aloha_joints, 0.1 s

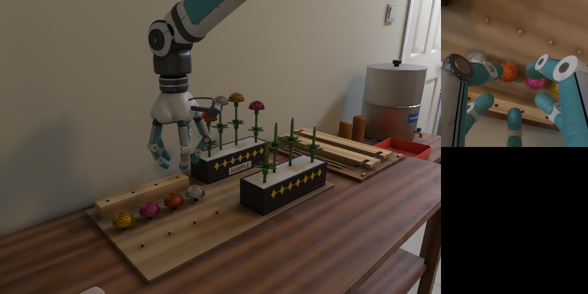R joints 7 51 70 0 60 -41, 722 -78 158, -1 0 -100, 82 57 -1, 51, tips 0 -33 147, 32 -10 147, 20 27 147, -20 27 147, -32 -10 147. Torso joints 702. Base. Camera 278 477 441, 49 -80 -34, -86 -51 -2
[0.117, 0.887, 1.216, -0.001, 1.043, -0.720, 0.32, 0.000, -0.033, 0.147, 0.032, -0.010, 0.147, 0.020, 0.027, 0.147, -0.020, 0.027, 0.147, -0.032, -0.010, 0.147, 0.702, 0.000, 0.000, 0.000]

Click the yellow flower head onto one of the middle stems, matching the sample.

[0.060, 0.998, 1.077, 0.003, 1.066, -0.665, 0.32, 0.000, -0.033, 0.146, 0.032, -0.011, 0.147, 0.020, 0.027, 0.147, -0.020, 0.027, 0.147, -0.031, -0.010, 0.147, 0.702, 0.000, 0.000, 0.000]
